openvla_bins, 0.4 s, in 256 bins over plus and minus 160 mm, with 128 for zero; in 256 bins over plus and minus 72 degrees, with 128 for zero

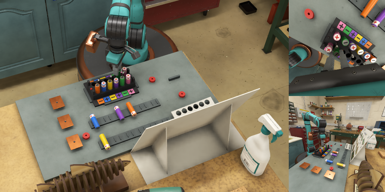R -108 -103 1802, -5 64 77, -34 71 -61, 18. Base. Camera 1411, 5 -64 -77

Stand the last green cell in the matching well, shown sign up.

128 127 127 128 128 128 76 128 128 128
